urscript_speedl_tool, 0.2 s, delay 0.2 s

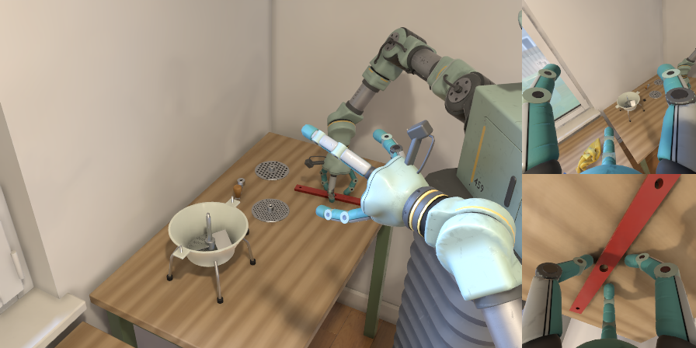R 223 1036 1425, -1 100 0, 39 0 92, 54, tips 0 -35 147, 30 17 147, -30 18 146. L 110 443 686, -56 7 82, 81 -17 56, 142, tips 0 82 147, 71 -41 147, -71 -41 147. Base. Camera 1050, -1 56 83, 100 1 0

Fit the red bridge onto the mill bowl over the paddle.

speedl(in_tool([-0.001, 0.002, 0.001, 0.00, 0.00, 0.00]), a=5) # right
rq_move(196) # right
set_thumb([0.000, 0.058, 0.003]) # right
set_index([-0.045, -0.030, 0.000]) # right
set_middle([0.044, -0.032, 0.004]) # right
speedl(in_tool([0.000, 0.000, 0.000, 0.00, 0.00, 0.00]), a=5) # left
rq_move(0) # left
set_thumb([0.000, 0.000, 0.000]) # left
set_index([0.000, 0.000, 0.000]) # left
set_middle([0.000, 0.000, 0.000]) # left
set_base([0.000, 0.000, 0.00])
